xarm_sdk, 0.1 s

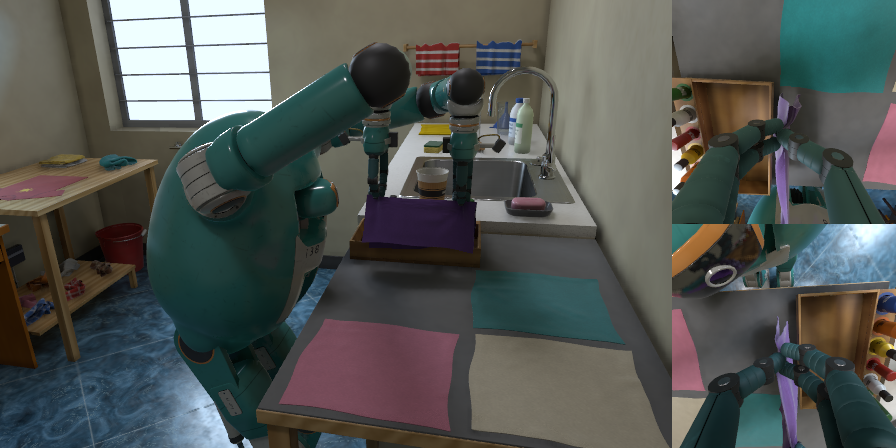R 257 91 183, -1 0 -100, -5 100 0, 0, tips 0 -7 143, 12 5 145, -12 0 146. L 440 106 172, 1 1 -100, 5 -100 -1, 0, tips 0 1 143, 12 -9 145, -12 -11 145. Base. Camera 516 -1000 524, -29 89 -35, 95 30 -4
right.set_servo_cartesian([256.9, 91.5, 183.2, -179.9, -0.5, -177.1])
right.set_gripper_position(0)
right.move_thumb(0.0, -6.6, 143.5)
right.move_index(11.5, 4.7, 144.8)
right.move_middle(-11.5, -0.1, 145.8)
left.set_servo_cartesian([439.7, 106.0, 172.4, -179.5, -0.3, 3.0])
left.set_gripper_position(0)
left.move_thumb(0.0, 1.1, 142.9)
left.move_index(11.5, -8.8, 145.3)
left.move_middle(-11.5, -10.6, 145.2)
base.move(0.0, 0.0, 0.0)

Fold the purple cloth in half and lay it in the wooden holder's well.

right.set_servo_cartesian([258.2, 83.5, 174.1, -179.8, -0.6, -177.1])
right.set_gripper_position(1)
right.move_thumb(0.0, 6.9, 136.1)
right.move_index(11.5, -4.4, 140.4)
right.move_middle(-11.5, -12.2, 139.3)
left.set_servo_cartesian([441.5, 98.0, 163.1, -179.6, -0.4, 3.0])
left.move_thumb(0.0, -11.8, 135.8)
left.move_index(11.5, 2.3, 140.6)
left.move_middle(-11.5, 0.4, 140.6)
